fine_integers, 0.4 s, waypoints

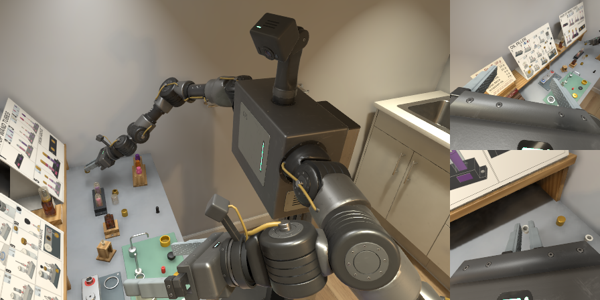R 668 -551 103, 83 -19 -52, -23 -97 0, 15. L 453 410 558, 77 -49 -42, -63 -69 -36, 110. Base. Camera 464 736 978, -27 -79 -55, -95 30 3
66754,-55131,10256,26322,-2996,14694,1528,45251,40983,55802,22778,-12036,16448,11000,0,0,0

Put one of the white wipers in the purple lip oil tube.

63971,-47315,11180,27091,-1019,15095,25,45298,40999,55783,22785,-12040,16441,11000,13,0,3
